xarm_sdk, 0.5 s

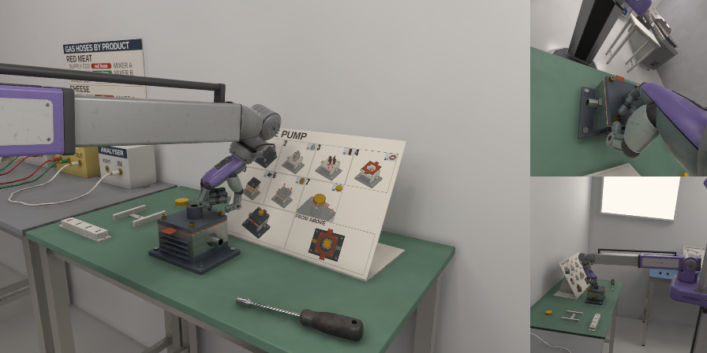R 745 79 914, 4 2 -100, -91 41 -3, 3, tips 18 31 104, 18 62 104, 6 37 87, -9 31 78, -18 32 70. Base. Camera 194 -651 1235, 67 70 -25, 73 -69 -1
arm.set_servo_cartesian([744.7, 79.2, 914.5, -178.3, 2.1, -114.1])
arm.set_gripper_position(26)
arm.move_thumb(17.8, 31.4, 104.3)
arm.move_index(18.4, 62.0, 103.9)
arm.move_middle(6.3, 36.6, 86.7)
arm.move_ring(-8.5, 30.9, 78.0)
arm.move_little(-18.0, 32.1, 70.0)
base.move(0.0, 0.0, 0.0)

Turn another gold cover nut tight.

arm.set_servo_cartesian([743.2, 79.9, 911.2, -177.2, 2.0, -114.0])
arm.set_gripper_position(0)
arm.move_thumb(17.7, 38.6, 102.1)
arm.move_index(19.4, 53.8, 101.6)
arm.move_middle(6.5, 35.8, 85.0)
arm.move_ring(-8.6, 30.9, 76.9)
arm.move_little(-17.9, 32.2, 70.2)
base.move(0.1, 0.1, 0.0)
